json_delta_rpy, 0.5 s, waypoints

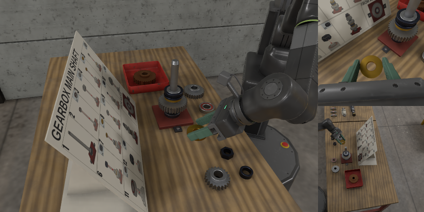R 638 -247 83, -11 -70 -71, -99 16 0, 52. Base. Camera 1137 -200 537, -75 -23 -61, -31 95 2

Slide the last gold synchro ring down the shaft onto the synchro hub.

{"arm": {"position": {"x": -57.8, "y": -47.0, "z": 142.0}, "rotation": {"roll": -0.2, "pitch": 0.1, "yaw": -0.1}, "grip": 0.38}}
